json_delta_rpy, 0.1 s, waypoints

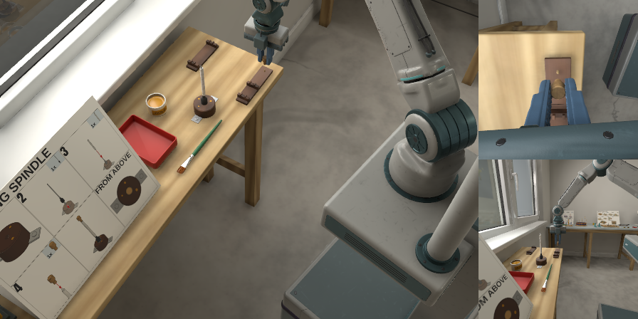R 600 -88 63, 1 0 -100, -97 -26 -1, 15. Base. Camera -137 807 1276, 38 -41 -83, -74 -68 -1

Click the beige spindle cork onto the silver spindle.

{"arm": {"position": {"x": -0.6, "y": -0.7, "z": -0.1}, "rotation": {"roll": 0.4, "pitch": 0.4, "yaw": -0.1}, "grip": 0.00}, "base": {"forward": 0.7, "left": 0.0, "turn_left": 0.0}}
